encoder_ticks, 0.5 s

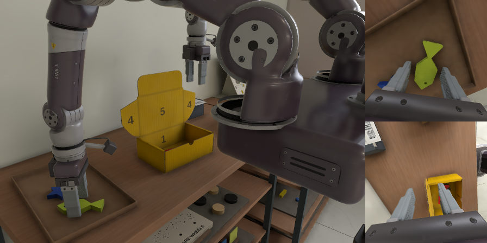R joints -2 39 12 78 1 51 -89, 539 -172 228, 0 1 -100, -100 0 0, 50. L joints 25 53 24 89 -1 15 29, 412 354 23, -1 0 -100, -80 60 1, 63. Torso joints 778. Base. Camera -161 549 428, 69 -64 -34, -68 -73 0
2029,2490,2188,2937,2055,2625,1036,50,2333,2647,2316,3066,2040,2219,2375,63,778,0,0,2048

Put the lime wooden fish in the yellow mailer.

2029,2490,2188,2937,2055,2625,1036,50,2335,2656,2318,3059,2051,2211,2362,63,778,0,0,2048
